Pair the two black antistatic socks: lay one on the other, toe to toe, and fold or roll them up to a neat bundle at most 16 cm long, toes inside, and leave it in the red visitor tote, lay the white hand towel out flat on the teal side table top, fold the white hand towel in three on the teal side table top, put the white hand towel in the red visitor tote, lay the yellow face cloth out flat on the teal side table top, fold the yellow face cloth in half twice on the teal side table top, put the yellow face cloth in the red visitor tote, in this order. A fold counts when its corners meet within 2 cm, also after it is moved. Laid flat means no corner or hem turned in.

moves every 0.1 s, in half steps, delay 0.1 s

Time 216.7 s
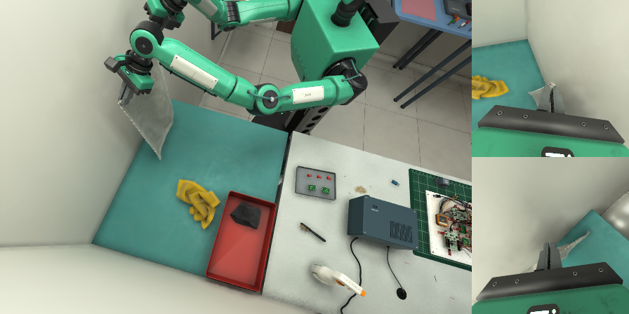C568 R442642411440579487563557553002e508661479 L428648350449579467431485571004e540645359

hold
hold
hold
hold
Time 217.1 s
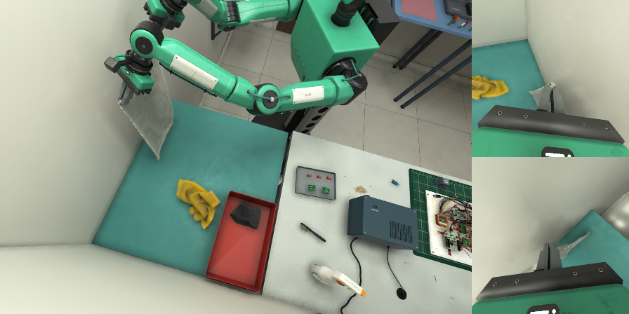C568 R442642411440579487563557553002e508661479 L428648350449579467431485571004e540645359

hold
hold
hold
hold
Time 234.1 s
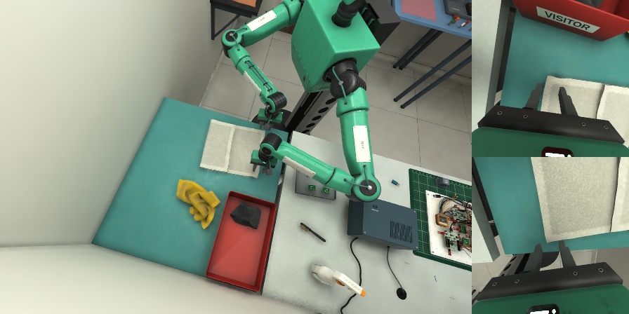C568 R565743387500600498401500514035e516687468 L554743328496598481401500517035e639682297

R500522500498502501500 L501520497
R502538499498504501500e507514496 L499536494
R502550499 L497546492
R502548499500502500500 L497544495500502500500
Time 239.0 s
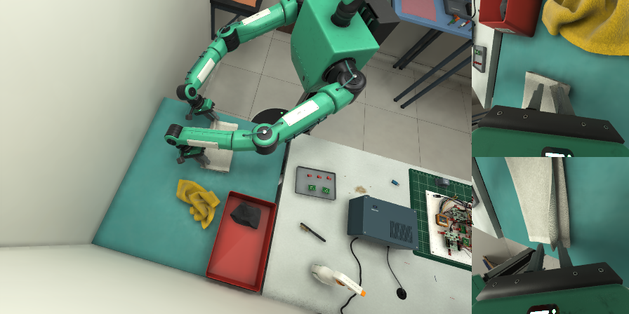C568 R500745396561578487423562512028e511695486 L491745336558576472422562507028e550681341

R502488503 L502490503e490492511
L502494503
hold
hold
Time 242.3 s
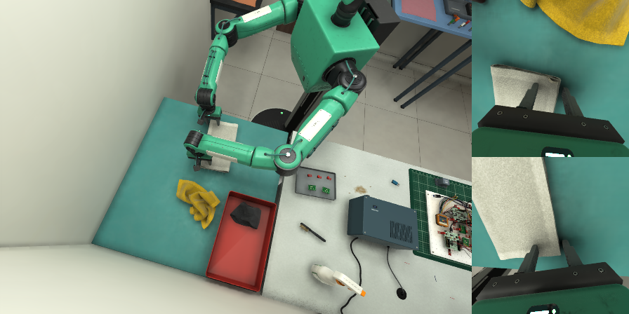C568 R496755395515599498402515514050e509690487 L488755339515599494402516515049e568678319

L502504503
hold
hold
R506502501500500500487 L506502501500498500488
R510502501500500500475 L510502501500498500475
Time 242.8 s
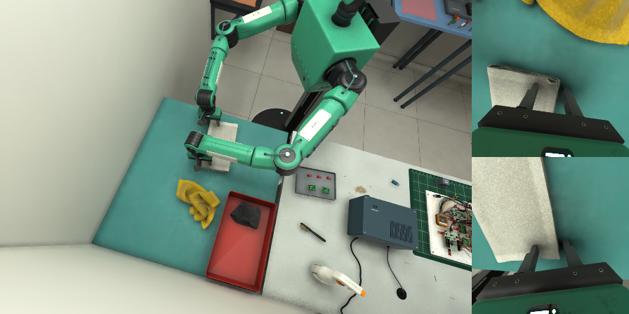C568 R496756395515599498402515514050e509690487 L488755340515599493402516515049e568679319

R512502500 L513502502
R510504501501500502490 L512500500500500500490
R513504502500500500490 L512502500500500500490
R513504502500500500492 L512502500500500500491
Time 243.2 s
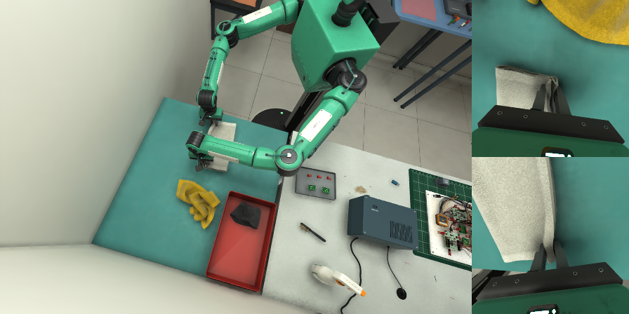C568 R498755394515599498402515514017e509691487 L490755340515599494402516514016e570678318

R513504502500500500492 L513502499500500500492
R513504502500500500494e501498497 L513504499500500500495
R510504501500500500495 L509504499500500500495
hold
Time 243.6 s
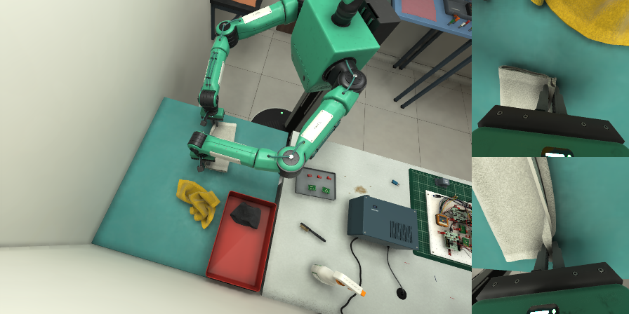C568 R500755394515599497402516514009e509690487 L492755339515599494402516514008e572678316

hold
L504504500
hold
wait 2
R508488502 L509488499
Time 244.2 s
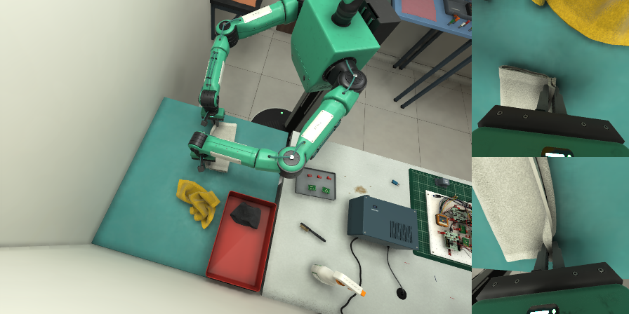C568 R500755394515599497402515514009e509690487 L492755339515599494402515514007e572678316

R513466502 L513466499
R521432499501502502500 L518432498500502500500
R523402495499506503500 L513404499499506503500
R515390486496512505500e490446495 L492390498501516506500
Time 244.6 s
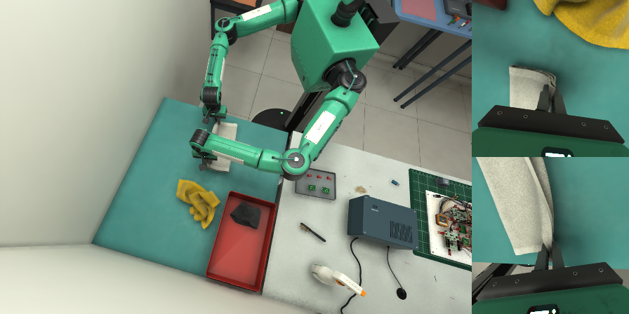C568 R504742393514599497402514516008e507684488 L495742338514599493402515516007e576672313

R504392476493518507500e492442491 L465392496504526510500
R491396466489526509500 L439396493504534514500
R485398460486530508500 L425398493503540517500
R484398458485532510500 L419400494502542518500
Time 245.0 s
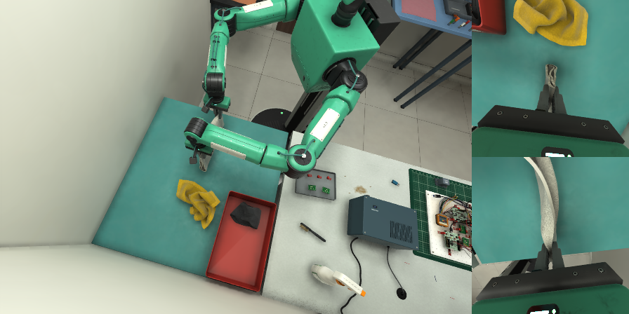C568 R503723387508599489405511529008e506675486 L485722337504600494407506535007e574666313

R485400460483532511500 L421400495500542519500
R486404462484530508500e504450483 L424402495498540520500
R488410465485528507500 L430408497497538518500
R490432473487522506500 L447430498497530514500
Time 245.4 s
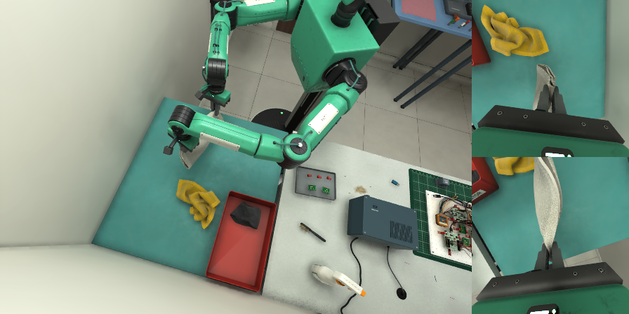C568 R499702378498597477413509549008e506665483 L468702335490599496421494561007e567658319

R494456483490514504500 L466456498496518509500
R497478495 L483478499499510506500
R500490500 L497492502499504503500
hold
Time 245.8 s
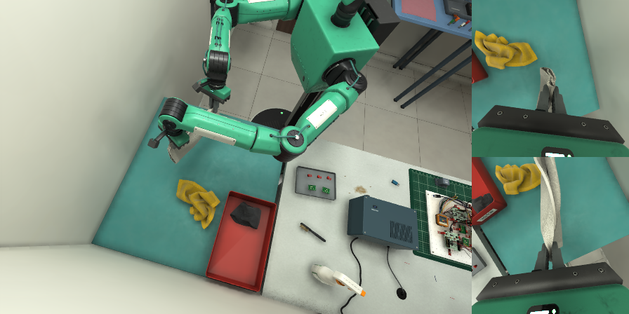C568 R498694374494596473418510556008e507659481 L461694335484599496430491571007e562654324

hold
hold
B503497507
B509492520
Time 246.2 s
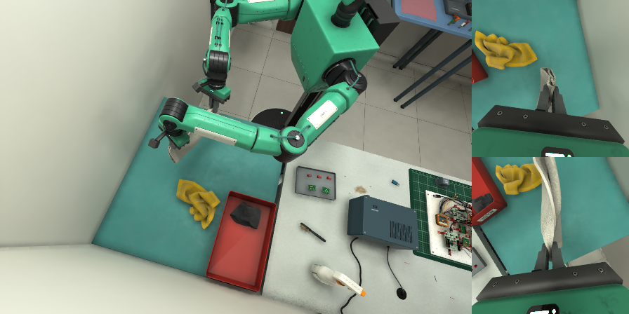C568 R498694374494596473417510555008e507659480 L462694334483599496429491570007e563654323

B517487535
B523482548
B529479559
B532476567
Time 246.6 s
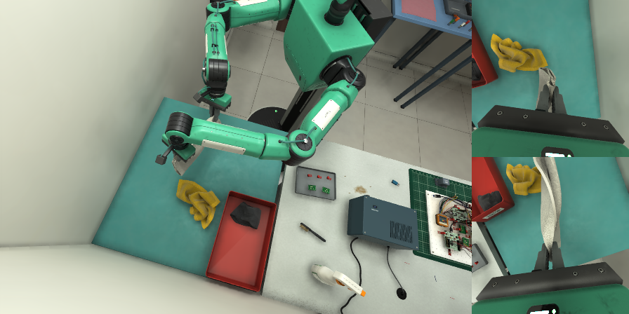C568 R500694360498596472411510544008e494659467 L469694316484599494421491560007e571654319

B535474572
B535474573
B534476570
B530478564
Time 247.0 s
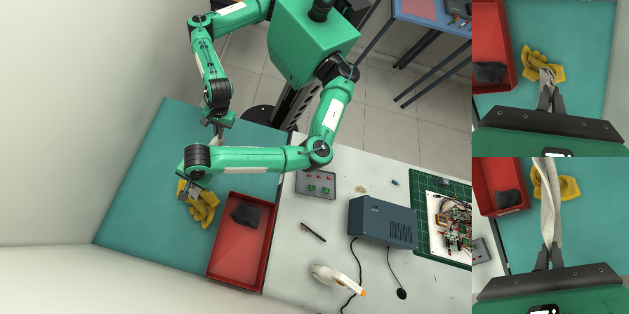C568 R505694343503596472404510526008e482659449 L484694293486599491411491544007e582654316

B526480554
B520485542
R501496506 B513490528
B505495513
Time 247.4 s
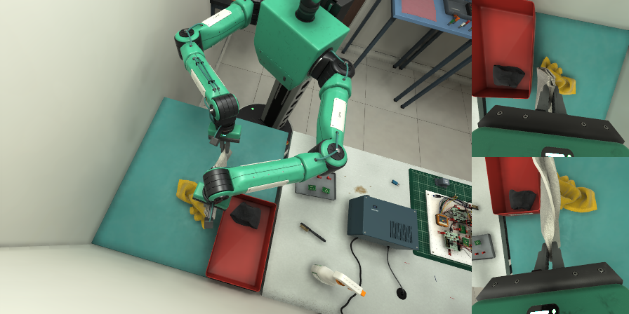C568 R512694329507596473401510511008e472659429 L499694277487599489405491531007e593654314

B504496509
B509493519
B516487535
B523481549
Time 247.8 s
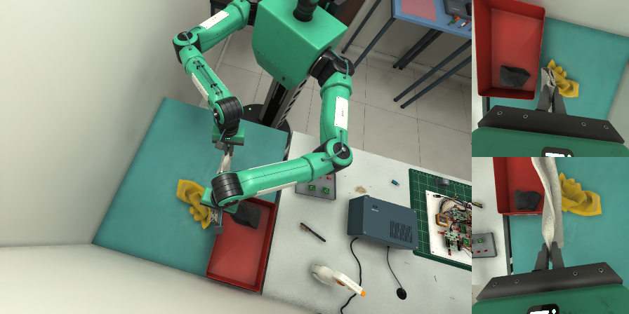C568 R516693326508596473401510506008e470659424 L505693273487598488404491526007e597654314

B529477559
B533475567
L502496503500498500500 B535474572
L504496502 B534474572
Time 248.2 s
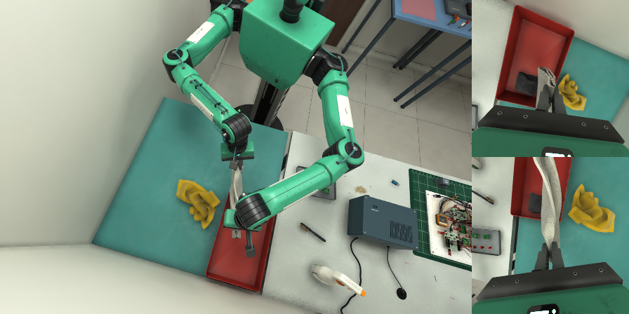C568 R527694311513596475401510488007e465659402 L525694258490599486401491508007e607654316

B533475569
B530477563
B525480552
B519485540
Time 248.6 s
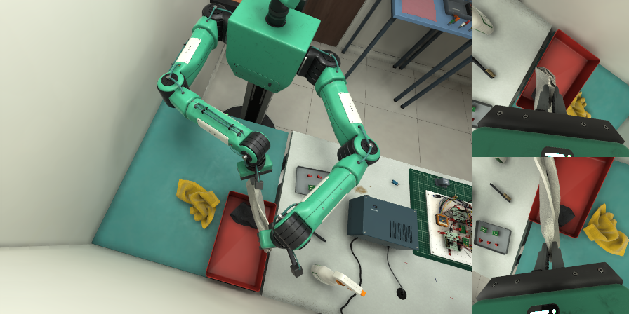C568 R542694299518596479406510469007e464659375 L552694246493599485401491487007e621654320

B512490526
B505496512
hold
hold
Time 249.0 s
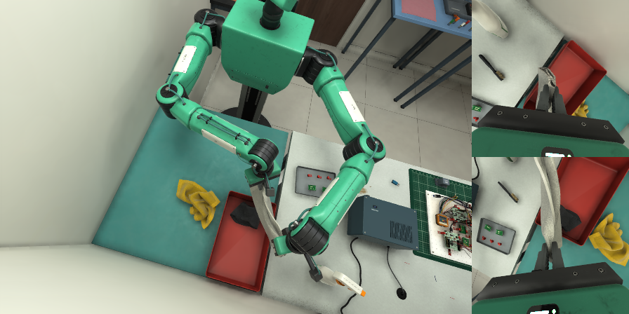C568 R548694296519596480408510463007e465659363 L561694244494599484402491481007e627654322

hold
hold
hold
hold
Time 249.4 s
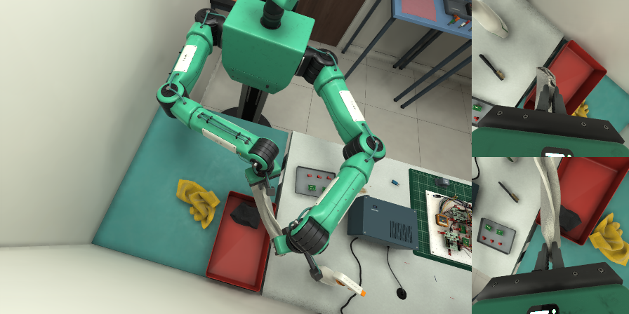C568 R548694296519596480408510463007e465659363 L560694244494599484402491481007e626654322

R500496504 L500496504
hold
hold
hold
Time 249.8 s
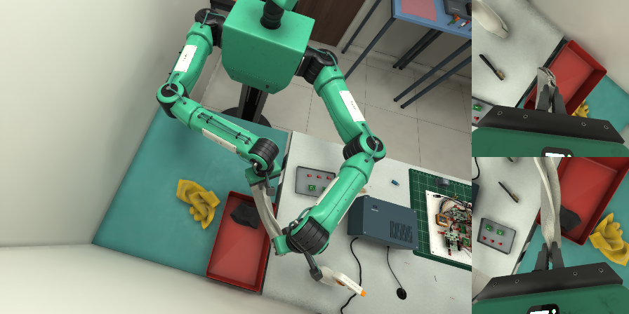C568 R548694296519596480408510463007e465659363 L561694244494599484402491481007e626654322

hold
hold
hold
hold
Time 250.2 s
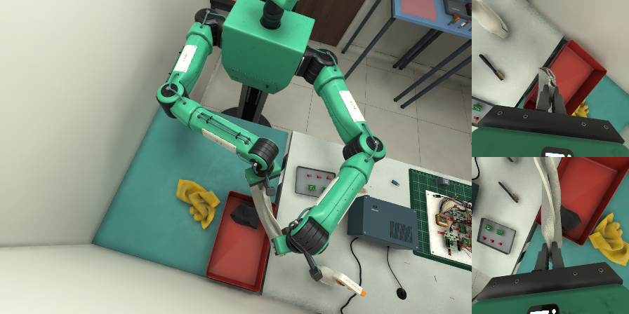C568 R548694296519596480408510463007e465659363 L560694244494599484402491481007e626654322

hold
hold
hold
hold
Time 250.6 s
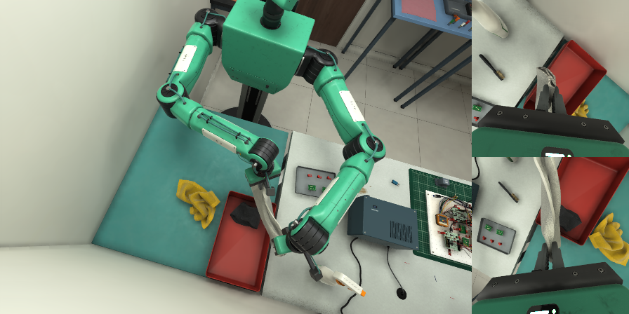C568 R548694296519596480408510463007e465659363 L560694244494599484402491481007e626654322

hold
hold
hold
hold
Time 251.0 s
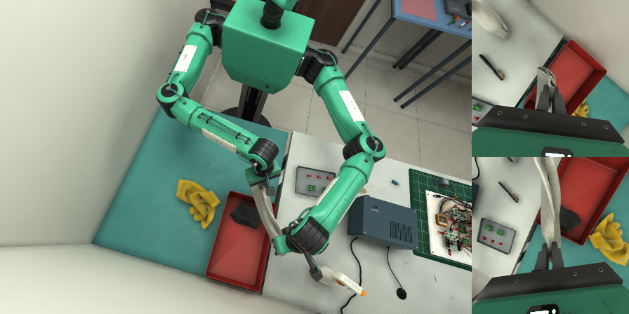C568 R548694296519596480408510463007e465659363 L560694244494599484402491481007e626654322

R504498495494502499500 L490496495497506499500
R508496483486504497500 L475496483493514500500
R515496467475508494500 L456496466487526498500
R522496451464512492500 L439496455485538498500
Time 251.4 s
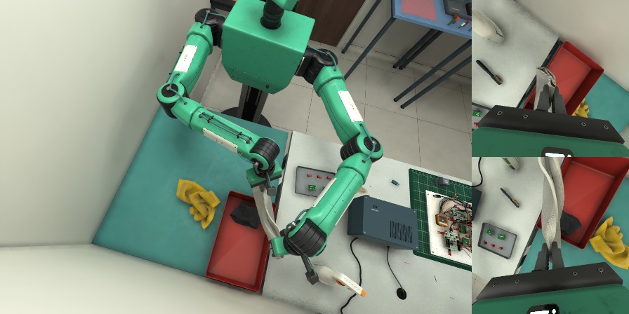C568 R550694292520593470407509465007e465660363 L556694240492598480401491492007e621654321

R525498442459512490500 L432498451483544499500
R526504439460514492500 L436506455483542499500
R523528450472516494500 L456530466484532501500
R519558467485516495500 L475556478487520501500
